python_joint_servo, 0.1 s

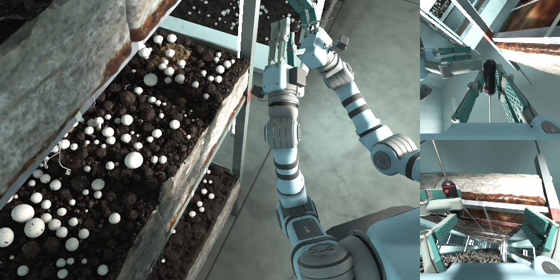R joints 57 -16 55 126 -48 64, 594 45 1467, 32 59 74, 77 -62 16, 120. L joints 42 -15 125 20 -56 -60, 528 84 1483, 83 -36 42, 2 78 63, 20. Torso joints 488. Camera -166 501 2116, 58 -20 -79, -33 -94 0
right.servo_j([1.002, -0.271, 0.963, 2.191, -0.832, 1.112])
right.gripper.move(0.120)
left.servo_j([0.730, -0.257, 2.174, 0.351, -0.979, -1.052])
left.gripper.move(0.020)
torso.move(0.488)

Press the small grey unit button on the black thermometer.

right.servo_j([0.919, -0.249, 1.057, 2.175, -0.843, 1.148])
left.servo_j([0.730, -0.258, 2.174, 0.351, -0.980, -1.051])
left.gripper.move(0.012)
